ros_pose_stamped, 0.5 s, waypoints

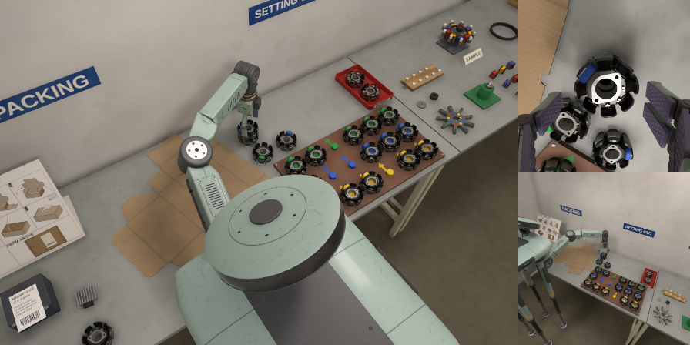R 764 -341 88, -1 0 -100, 64 -77 -1, 93. Base. Camera -119 190 1225, 48 -31 -82, -55 -83 0
pose: {position: {x: 0.7643, y: -0.3413, z: 0.0884}, orientation: {x: -0.940, y: -0.342, z: 0.003, w: 0.002}}
gripper: {position: 0.0932}
base: {forward: 0.0000, left: 0.0000, turn_left: 0.000}

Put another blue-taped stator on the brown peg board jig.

pose: {position: {x: 0.7680, y: -0.3429, z: 0.0532}, orientation: {x: -0.936, y: -0.351, z: 0.000, w: 0.001}}
base: {forward: 0.0000, left: -0.0002, turn_left: 0.000}
